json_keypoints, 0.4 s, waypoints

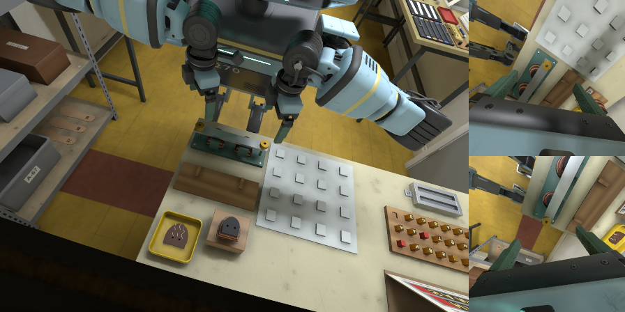R 344 -72 184, 0 0 -100, 78 62 0, 110. L 343 137 181, 0 1 -100, 94 35 1, 110. Base. Camera 794 61 650, -55 0 -84, -23 96 15
{"right": {"points": [344.7, -72.8, 303.7, 293.3, -112.7, 183.7, 395.3, -32.2, 183.6]}, "left": {"points": [343.1, 135.3, 301.1, 403.9, 160.0, 181.4, 282.5, 113.9, 180.7]}, "base": [0.0, 0.0, 0.000]}

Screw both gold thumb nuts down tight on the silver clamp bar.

{"done": true}
